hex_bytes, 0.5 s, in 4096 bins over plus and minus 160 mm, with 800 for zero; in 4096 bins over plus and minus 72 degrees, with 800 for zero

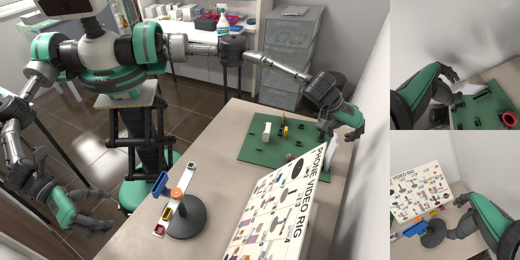R -291 509 281, 72 64 26, 33 1 -94, 72, tips 14 3 124, 24 90 126, 6 91 125, -10 40 66, -21 39 60. L 397 548 508, 9 97 24, -94 0 34, 30, tips 15 -24 124, 24 -69 126, 6 -69 125, -10 -40 66, -22 -39 59. Base. Camera 721, -8 68 73, 99 12 0

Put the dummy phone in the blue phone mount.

8008008008008008003F080080080080080080080080080080080080080080080080D800973800800800E3780D74A7DD7F38947E77FF87E7E7800800800800800800800800800
